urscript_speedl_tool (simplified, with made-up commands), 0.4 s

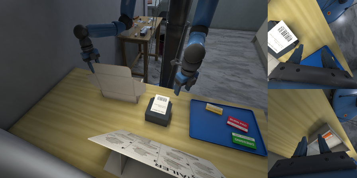R -276 490 619, 11 97 -21, 79 4 61, 36. L 216 514 433, -1 100 0, 91 0 41, 59. Base. Camera 635, -6 75 66, 100 7 0

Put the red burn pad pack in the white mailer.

right: speedl(in_tool([0.000, 0.000, 0.000, 0.00, 0.00, 0.00]), a=5)
right: rq_move(156)
left: speedl(in_tool([-0.231, 0.164, 0.049, 0.00, 0.00, -0.51]), a=5)
left: rq_move(95)
set_base([0.000, 0.000, 0.000])
